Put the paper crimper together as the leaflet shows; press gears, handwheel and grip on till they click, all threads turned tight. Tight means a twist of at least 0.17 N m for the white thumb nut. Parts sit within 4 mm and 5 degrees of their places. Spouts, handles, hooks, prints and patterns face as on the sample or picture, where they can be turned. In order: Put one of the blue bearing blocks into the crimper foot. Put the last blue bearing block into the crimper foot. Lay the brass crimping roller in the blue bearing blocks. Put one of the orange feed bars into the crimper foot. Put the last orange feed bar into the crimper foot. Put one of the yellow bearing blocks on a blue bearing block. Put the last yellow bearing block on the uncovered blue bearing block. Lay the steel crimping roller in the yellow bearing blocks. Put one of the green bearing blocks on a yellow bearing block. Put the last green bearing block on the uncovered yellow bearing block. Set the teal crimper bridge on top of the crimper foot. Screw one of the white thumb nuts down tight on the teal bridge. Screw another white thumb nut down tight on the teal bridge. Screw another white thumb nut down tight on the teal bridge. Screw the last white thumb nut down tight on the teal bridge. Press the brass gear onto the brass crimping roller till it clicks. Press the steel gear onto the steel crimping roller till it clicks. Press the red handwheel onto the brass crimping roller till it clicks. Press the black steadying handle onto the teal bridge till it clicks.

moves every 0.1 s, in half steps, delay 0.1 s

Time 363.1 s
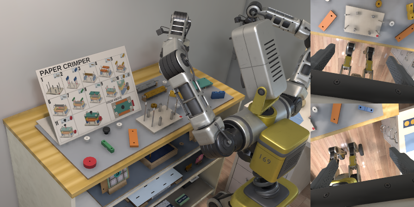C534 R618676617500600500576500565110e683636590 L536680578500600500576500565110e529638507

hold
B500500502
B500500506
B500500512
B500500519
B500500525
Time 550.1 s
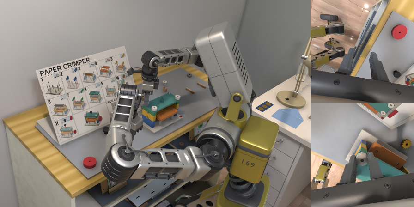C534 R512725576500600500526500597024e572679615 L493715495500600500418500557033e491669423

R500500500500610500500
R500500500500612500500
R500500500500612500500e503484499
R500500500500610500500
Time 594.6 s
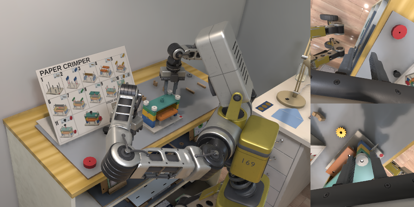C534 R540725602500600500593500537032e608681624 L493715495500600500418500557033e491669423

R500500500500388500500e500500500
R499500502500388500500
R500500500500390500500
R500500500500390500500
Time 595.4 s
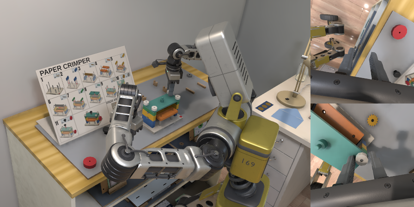C534 R540725602500600499488501599024e607682624 L493715495500600500418500557033e491669423

R499500502500588500500
R499500502500608500500
R499500502500612500500e503492499
R499500502500612500500
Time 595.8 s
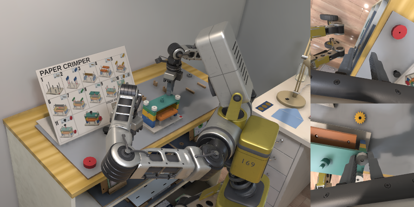C534 R540725602500600500565501576024e608681624 L493715495500600500418500557033e491669423

R499500502500612500500
R501500503501612498500
R501500503501612498500
R501500503500612500500e503492499
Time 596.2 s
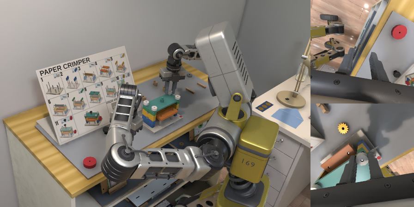C534 R539725602499600500599501514024e608681624 L493715495500600500418500557033e491669423

R501500503498612499500
R501500503498612499500
R501500503498614499500
R501500503498614499500
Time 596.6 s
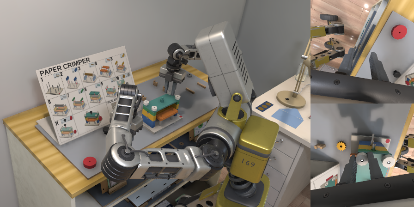C534 R539725602499600500569501428024e608680624 L493715495500600500418500557033e491669423

R501500503498612499500e503492499
R501500503498612499500
R501500503498612499500
R502500501498612499500
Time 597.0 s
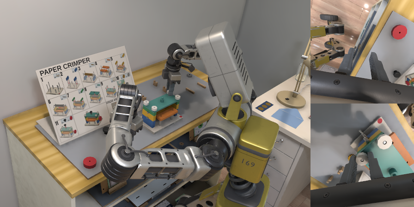C534 R539725602500600501494501400024e608679624 L493715495500600500418500557033e491669423

R502500501497612501500
R502500501497612501500e503494499
R502500501497612501500
R502500501497612501500
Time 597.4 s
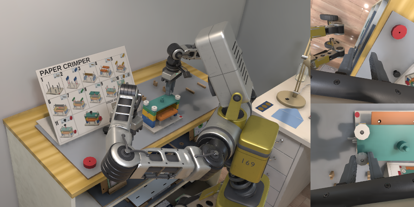C534 R539725602500600501429501430024e608678624 L493715495500600500418500557033e491669423

R502500501497612501500
R502500501497612501500e509494499
R502500501499612502500
R500500500499614502500
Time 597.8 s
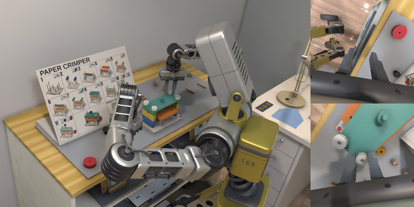C534 R540725602501600500401501515024e608677624 L493716495500600500418500557033e491669423

R500500500499614502500
R500500500499612502500
R500500500499606502500e507492499
R500500500500478500500
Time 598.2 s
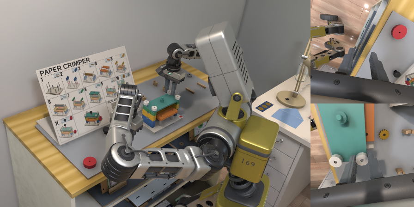C534 R540725602500600500433500575024e608677624 L493715495500600500418500557033e491669423

hold
hold
hold
hold
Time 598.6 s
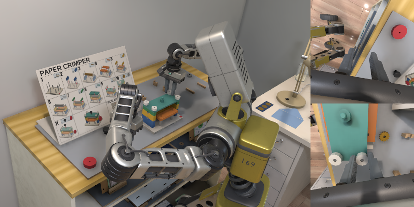C534 R540725602500600500416500554024e608677624 L493715495500600500418500557033e491669423

R500500500501496498510
R500500500501496498509
hold
hold
hold
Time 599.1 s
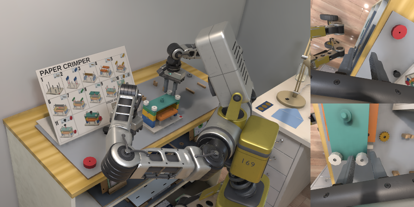C534 R540725602501600500415501553033e608677624 L493715495500600500418500557033e491669423

hold
R500490500500498500500
R500480500501496498500
R497472501499492497500
R493470501494488498515
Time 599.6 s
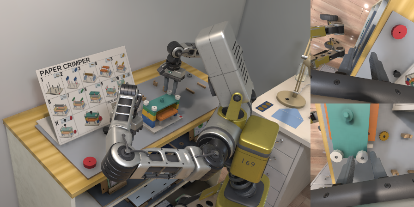C534 R539722602502600500413502550033e607676623 L493715495500600500418500557033e491669423

R490478504490482498500
R486490507486476496500
R484498508484472496500
R482500507482470497500
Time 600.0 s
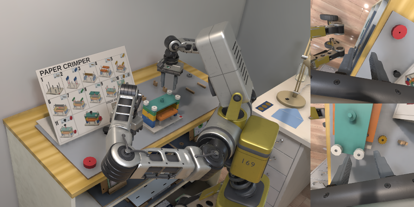C534 R537719604505599491406508534048e603675623 L493715495500600500418500557033e491669423

R484502508481468499500
R484502508483468499500
R484502508482470501500
R484502508482470501500
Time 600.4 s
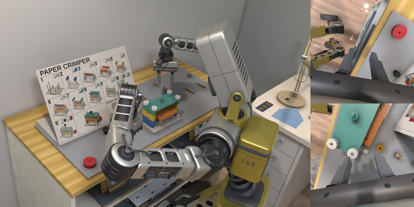C534 R532719606510597477401512507048e599677623 L493715495500600500418500557033e491669423

R484502508482470501500
R484504508481472503500
R484510508481474505500
R484520508481472505500
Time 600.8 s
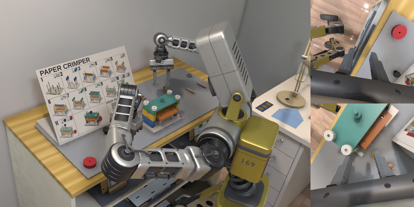C534 R529720607514593467401510486048e593678622 L493715495500600500418500557033e491669423

R484538508481472505500
R484558508481474505500
R486570507482476506500
R489570506487480505500
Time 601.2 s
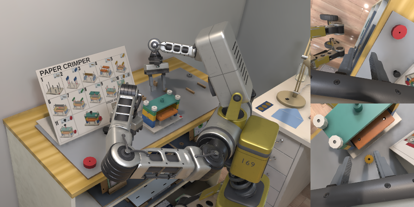C534 R526731609518588457406503466048e587685622 L493715495500600500418500557033e491669423

R492552503492488503500
R496530500
R500512500499500502500
hold
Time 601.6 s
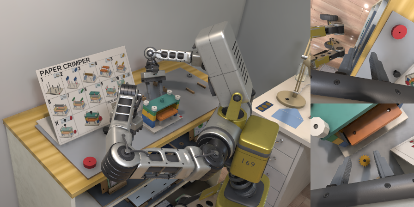C534 R525739609519587454408500461048e585688621 L493715495500600500418500557033e491669423

R500500500500500500500
hold
R500502500
R500510500
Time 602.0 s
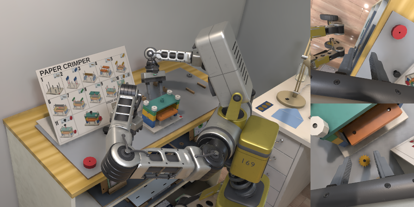C534 R525740609519587454408500461048e585688621 L493715495500600500418500557033e491669423

R501520498
R501532498
R501538498
R501536498500502500500
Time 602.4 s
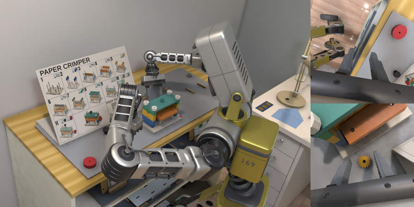C534 R525746609519587454408500461048e585691621 L493715495500600500418500557033e491669423

R501530498
R500522500
R500516500
hold
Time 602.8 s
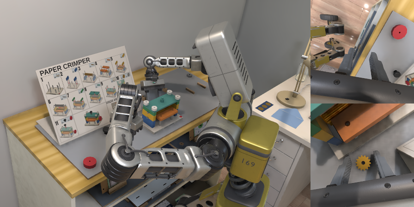C534 R525751609519587454408500462048e585693621 L493715495500600500418500557033e491669423

hold
R498500499500500500460
R500500500500500500460
R500500500500500500471
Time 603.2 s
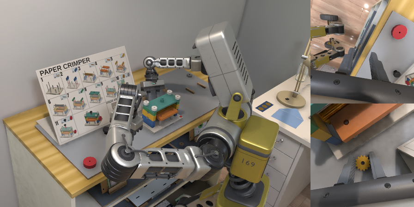C534 R525751609519587454408500462027e585693621 L493715495500600500418500557033e491669423

hold
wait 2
R500490500
R500478500500498500500
R502458501500496504500
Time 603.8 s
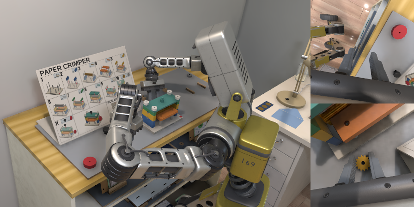C534 R525749609519587454408500461027e585692621 L493715495500600500418500557033e491669423

R506442500498492510500
R512434498493486517500
R514434497491480522500e534474508
R513440499491478527500
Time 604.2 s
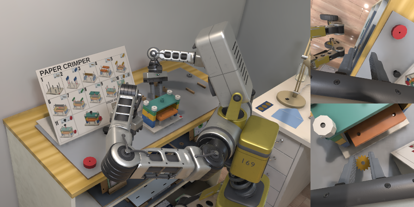C534 R527736608513587453413487452027e591687623 L493716495500600500418500557033e491669423

R515448500491478527500
R515456500491478527500
R516462498493480527500 L501500503500500500540
R516464498494480530500 L505500513501500498540
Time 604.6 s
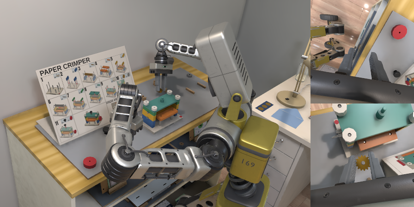C534 R530725608503586449427467441027e599686624 L493715495500600500418500557051e491669423

R515466500494478530500 L512502529503502497535
R515468500495478528500 L521502554507504494500
R517472501496480529500 L529502575508504492500
R517478501496480529500 L534504588508506490500e483486575
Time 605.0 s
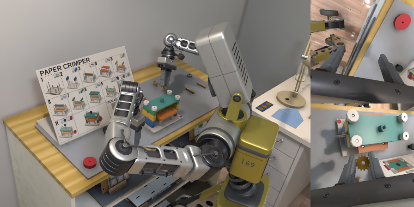C534 R534718608492584446447451431027e608686625 L497716506504600504419501559073e489668432

R515484500496480529500 L537504594510506491500
R513490499498480530500 L536504595510506491500
R515496500501480529500 L537504594510506491500
R517498501501482529500 L536502595512506492500
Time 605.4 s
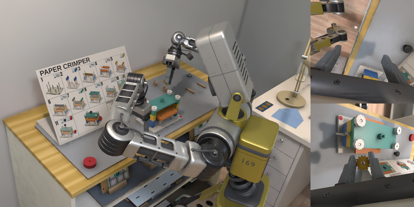C534 R537716608483580443470441425027e616687624 L505717526511599510422502563086e486667450

R518500499501482529500 L536502595513506490500
R515500500502482531500 L537502594511506489500
R515500500502482531500 L537504594510506491500
R515500500503482529500 L537504594512506492500e516504574
